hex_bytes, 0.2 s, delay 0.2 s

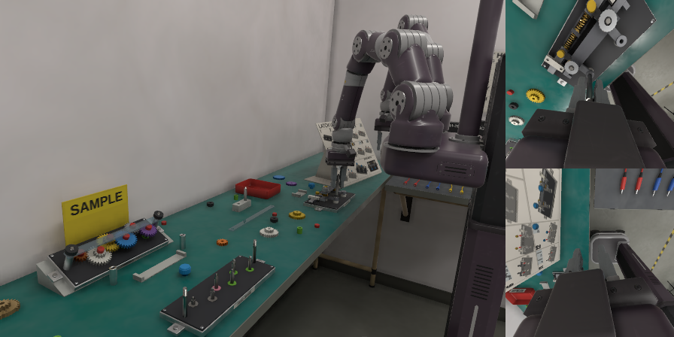R 575 274 1548, 0 100 0, 94 0 -34, 31. L 320 364 1272, 0 100 0, 100 0 -3, 19. Base. Camera 450, 1 24 97, 100 -4 0

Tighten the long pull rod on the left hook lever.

800800800800800800AB0800800800802802252CC0800800800
